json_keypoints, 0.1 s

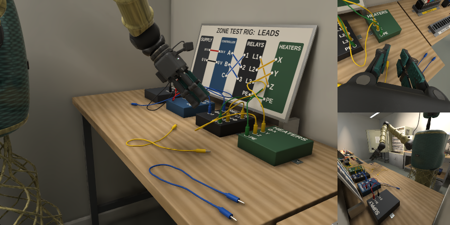R 622 -452 1025, 51 -47 -72, -68 -74 0, 29. Base. Camera 194 -1133 1230, 42 86 -30, 90 -44 0
{"arm": {"points": [561.3, -396.4, 1111.5, 638.5, -434.5, 1024.5, 605.7, -470.3, 1024.6]}, "base": [0.0, 0.0, 0.000]}

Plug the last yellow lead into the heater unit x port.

{"arm": {"points": [553.9, -408.2, 1049.0, 641.7, -431.4, 964.7, 605.9, -482.5, 964.5]}, "base": [0.1, 0.0, 0.000]}
